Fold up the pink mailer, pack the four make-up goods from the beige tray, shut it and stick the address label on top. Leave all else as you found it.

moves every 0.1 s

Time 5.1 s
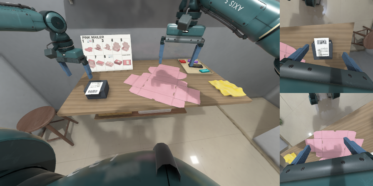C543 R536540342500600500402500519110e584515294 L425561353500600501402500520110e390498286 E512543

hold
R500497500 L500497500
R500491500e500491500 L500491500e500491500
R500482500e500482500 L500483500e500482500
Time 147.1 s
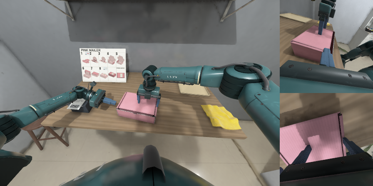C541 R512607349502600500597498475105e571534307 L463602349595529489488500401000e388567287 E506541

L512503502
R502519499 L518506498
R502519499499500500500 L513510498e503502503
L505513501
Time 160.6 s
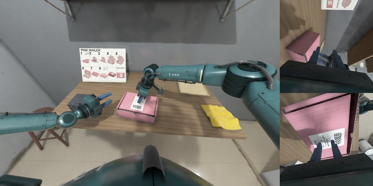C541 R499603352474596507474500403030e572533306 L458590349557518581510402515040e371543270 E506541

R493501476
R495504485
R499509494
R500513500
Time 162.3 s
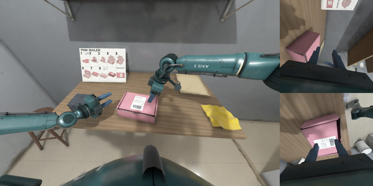C541 R516587343474596508475501403053e592522298 L458589349557517581510402514040e371543270 E506541

R543476492e533488477
R539478493
R524486495
R508496498500500500500
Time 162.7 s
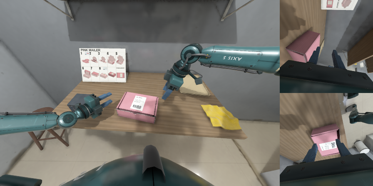C541 R531578341473596507475500403061e604518289 L458589349557517581510402514040e371543270 E506541

hold
hold
hold
hold
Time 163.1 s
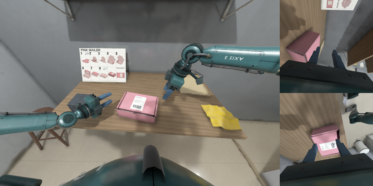C541 R531578340473596507475500403061e604518289 L458589349556517581510402514040e371543270 E506541

R500500500
hold
hold
hold
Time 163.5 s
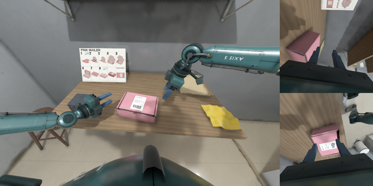C541 R531578340473596507475500403061e604518289 L458589349556517581510402514040e371543270 E506541

hold
hold
hold
hold
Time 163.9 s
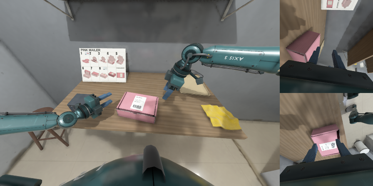C541 R531578340473596507475500403061e604518289 L458589349556517581510402514040e371543270 E506541

done
